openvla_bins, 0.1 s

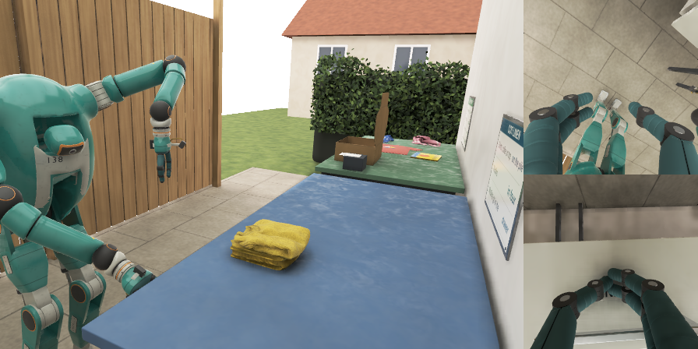R -252 354 960, 83 50 -24, 40 -22 89, 0, tips 0 -6 144, 12 4 146, -12 3 143. L -359 5 1302, -2 96 26, 8 27 -96, 49, tips 0 34 145, 12 -33 146, -12 -33 146. Base. Camera 1290, 4 -97 -26

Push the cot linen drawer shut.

130 128 127 128 128 128 0 128 128 128 128 128 128 128 128 128 128 128 128 128 128 128 101 128 128 128 128 128 128 128 128 128 128 128 128
